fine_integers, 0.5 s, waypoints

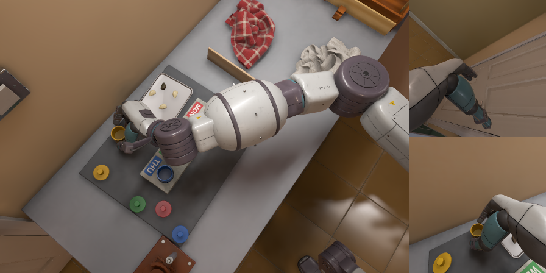R 894 259 50, 23 52 -82, 91 -42 -1, 31, tips 21 22 153, 22 94 155, 8 54 93. L 494 657 439, 91 36 -18, 40 -81 43, 119, tips 21 13 152, 30 -130 154, 6 -130 154. Base. Camera 551 271 870, 22 -22 -95, -62 -78 4
89384,25931,4962,-22890,-14622,-7174,3141,2127,2225,15329,2151,9368,15486,812,5446,9294,49362,65705,43851,21781,9527,19837,11900,2139,1350,15194,2993,-12957,15361,579,-13007,15449,0,0,0

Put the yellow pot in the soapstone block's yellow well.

89349,25911,4262,-22892,-14607,-7209,2282,2211,2604,15334,2240,8677,15497,806,5461,9279,49318,65647,43904,21776,9518,19847,11900,2137,1349,15195,2993,-12954,15362,579,-13005,15450,-16,-115,-9
